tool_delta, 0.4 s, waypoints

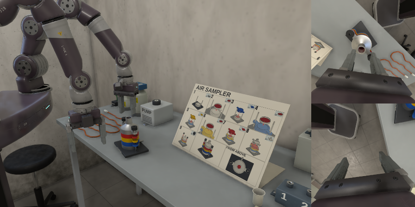R -242 375 722, 0 100 0, 88 0 48, 92. L -133 344 958, -1 100 0, -93 -1 36, 44. Base. Camera 523, -1 31 95, 100 3 0

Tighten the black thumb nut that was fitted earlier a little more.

R500500500 L485518502500500402500 B500500500
